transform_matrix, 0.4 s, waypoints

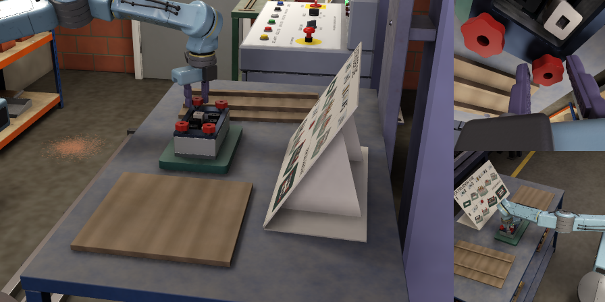R 722 207 100, 0 0 -100, -70 -71 0, 37. Base. Camera 1025 -1158 615, -16 89 -43, 98 18 0
matrix: 0.711 -0.703 0.002 0.722 -0.703 -0.711 0.004 0.207 -0.001 -0.004 -1.000 0.100; gripper: 0.037
base: 0.000 0.000 0.000

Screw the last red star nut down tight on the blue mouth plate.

matrix: 0.996 0.087 -0.003 0.707 0.087 -0.996 0.007 0.212 -0.003 -0.007 -1.000 0.101
